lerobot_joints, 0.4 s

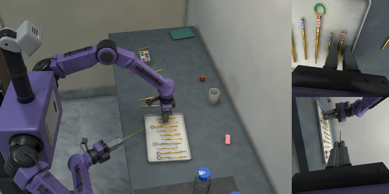R joints 61 37 64 129 -76 84 -8, 390 34 100, 82 57 0, 1 0 100, 2. L joints 114 6 5 66 6 -56 23, 614 260 17, 0 0 -100, -8 100 0, 17. Torso joints 724. Camera 491 -1011 1364, 1 73 -69, 100 -2 0
{"right_j1.pos": 61.4, "right_j2.pos": 36.6, "right_j3.pos": 63.6, "right_j4.pos": 129.2, "right_j5.pos": -76.2, "right_j6.pos": 83.5, "right_j7.pos": -8.1, "right_grip.pos": 3, "left_j1.pos": 113.6, "left_j2.pos": 5.6, "left_j3.pos": 5.2, "left_j4.pos": 66.3, "left_j5.pos": 5.6, "left_j6.pos": -55.8, "left_j7.pos": 22.7, "left_grip.pos": 18, "t1.pos": 723.8}

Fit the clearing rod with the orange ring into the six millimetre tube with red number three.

{"right_j1.pos": 61.4, "right_j2.pos": 36.6, "right_j3.pos": 63.6, "right_j4.pos": 129.2, "right_j5.pos": -76.2, "right_j6.pos": 83.5, "right_j7.pos": -8.1, "right_grip.pos": 0, "left_j1.pos": 114.0, "left_j2.pos": 5.6, "left_j3.pos": 5.2, "left_j4.pos": 66.4, "left_j5.pos": 5.7, "left_j6.pos": -56.1, "left_j7.pos": 22.8, "left_grip.pos": 0, "t1.pos": 723.8}
